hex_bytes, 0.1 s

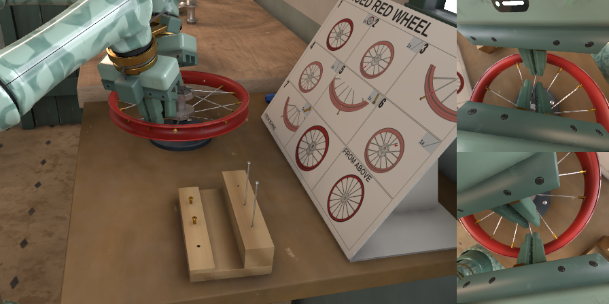R -110 331 668, 12 94 32, 94 0 -35, 3. L -96 329 702, 7 88 -48, -87 29 39, 10. Base. Camera 406, 2 50 87, 100 -3 0

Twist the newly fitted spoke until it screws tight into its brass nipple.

800800800800800800FFF8098047F65C97E9656E80800800800
